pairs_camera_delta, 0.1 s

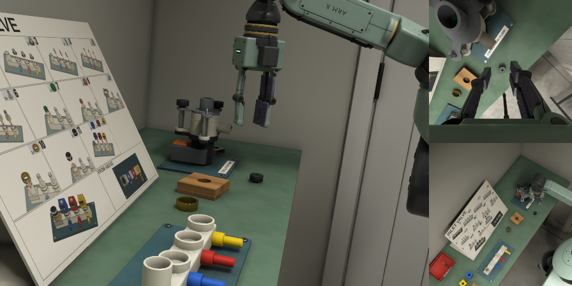R 70 -53 914, -10 97 23, 90 0 43, 38. Base. Camera 261, 10 -97 -21

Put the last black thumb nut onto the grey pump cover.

position x=+11 y=+46 z=-13 rotation rx=-0.3 ry=-2.0 rz=-0.4 | base forward=+0 left=+0 turn_left=+0.0
